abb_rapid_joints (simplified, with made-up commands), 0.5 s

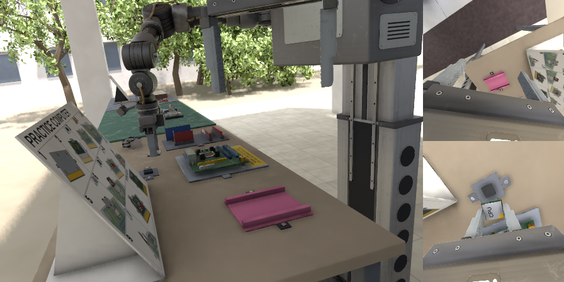R joints 94 30 -121 95 -61 1 -5, 532 -258 72, 0 0 -100, -35 -94 0, 39. L joints 127 44 -126 103 -75 23 8, 511 370 303, 0 0 -100, 69 -73 0, 110. Torso joints 780. Base. Camera 704 664 334, -36 -90 -26, -91 40 -11
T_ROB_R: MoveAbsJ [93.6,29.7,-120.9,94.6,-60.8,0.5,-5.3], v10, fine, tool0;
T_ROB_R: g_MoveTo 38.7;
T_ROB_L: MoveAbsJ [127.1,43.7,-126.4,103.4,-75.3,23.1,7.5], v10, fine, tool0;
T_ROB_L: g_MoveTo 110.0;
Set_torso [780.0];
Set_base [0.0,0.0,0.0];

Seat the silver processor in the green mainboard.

T_ROB_R: MoveAbsJ [92.4,35.7,-116.6,121.4,-67.1,-11.1,65.1], v300, fine, tool0;
T_ROB_R: g_MoveTo 28.7;
T_ROB_L: MoveAbsJ [127.2,43.6,-127.0,103.5,-74.7,23.1,7.7], v10, fine, tool0;
Set_torso [781.5];
Set_base [0.1,0.0,0.0];
